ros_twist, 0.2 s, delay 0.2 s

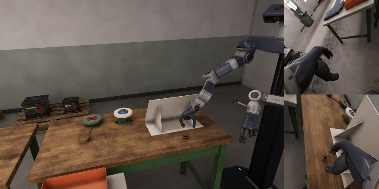R 609 -20 116, -12 11 -99, 74 -65 -16, 50, tips 15 14 124, 24 79 125, 7 79 125, -10 40 66, -22 38 59. L 403 231 151, -1 0 -100, -76 -65 1, 66, tips 15 -6 124, 24 -87 125, 6 -87 125, -9 -40 66, -21 -39 59. Base. Camera 1157 928 782, -22 -90 -38, -97 25 -3

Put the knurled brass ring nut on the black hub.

right_twist: {linear: {x: 0.011, y: -0.041, z: -0.104}, angular: {x: -0.15, y: -0.24, z: 0.33}}
right_gripper: {position: 0.050}
right_thumb: {thumb_x: 0.000, thumb_y: 0.000, thumb_z: 0.000}
right_index: {index_x: 0.000, index_y: 0.000, index_z: 0.000}
right_middle: {middle_x: 0.000, middle_y: 0.000, middle_z: 0.000}
right_ring: {ring_x: 0.000, ring_y: 0.000, ring_z: 0.000}
right_little: {little_x: 0.000, little_y: 0.000, little_z: 0.000}
left_twist: {linear: {x: 0.000, y: 0.000, z: 0.000}, angular: {x: 0.00, y: 0.00, z: 0.00}}
left_gripper: {position: 0.066}
left_thumb: {thumb_x: 0.000, thumb_y: 0.000, thumb_z: 0.000}
left_index: {index_x: 0.000, index_y: 0.000, index_z: 0.000}
left_middle: {middle_x: 0.000, middle_y: 0.000, middle_z: 0.000}
left_ring: {ring_x: 0.000, ring_y: 0.000, ring_z: 0.000}
left_little: {little_x: 0.000, little_y: 0.000, little_z: 0.000}
cmd_vel: {linear: {x: 0.000, y: 0.000}, angular: {z: 0.00}}
